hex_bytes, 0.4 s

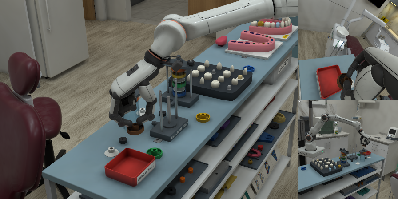R -76 663 1117, 3 100 -4, -98 2 -18, 3, tips 24 47 155, 27 80 158, 9 64 89, -14 61 80, -31 59 73. Base. Camera 802, -2 46 89, 100 5 0

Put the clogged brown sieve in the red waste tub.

92790BBDF7F180F7CCFFF800800800800800800800800800800800800800800800800800800
